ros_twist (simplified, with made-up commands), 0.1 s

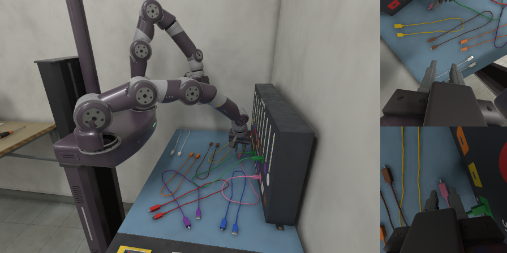R 537 201 41, 8 37 -92, 98 -21 0, 27. L 340 290 256, 18 -16 -97, -68 -74 -1, 30. Base. Camera 464 -731 562, -17 90 -40, 98 17 -3

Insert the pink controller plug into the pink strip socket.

right_twist: {linear: {x: 0.002, y: -0.003, z: -0.010}, angular: {x: 0.03, y: 0.02, z: 0.27}}
right_gripper: {position: 0.027}
left_twist: {linear: {x: 0.000, y: 0.000, z: 0.000}, angular: {x: 0.00, y: 0.00, z: 0.00}}
left_gripper: {position: 0.030}
cmd_vel: {linear: {x: 0.000, y: 0.000}, angular: {z: 0.00}}
